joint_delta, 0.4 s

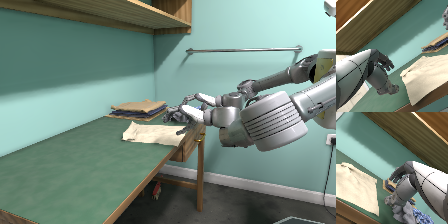R joints 58 41 -82 115 -23 -84 100, 670 -52 891, 73 4 -69, 68 3 73, 54, tips 13 16 134, 24 86 135, 6 86 135, -11 87 132. L joints 56 66 -87 122 -28 -69 112, 660 203 891, 72 -5 -69, -69 4 -72, 54, tips 13 -16 134, 25 -86 135, 7 -86 135, -11 -86 131. Torso joints 608. Base. Camera 360 1022 1171, 36 -90 -25, -93 -37 -1

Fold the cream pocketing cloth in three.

R481497488515465480503499t500500500i500501500m500500501r500500500 L477496495507457476511501t500500500m500500500 T501 B500500500
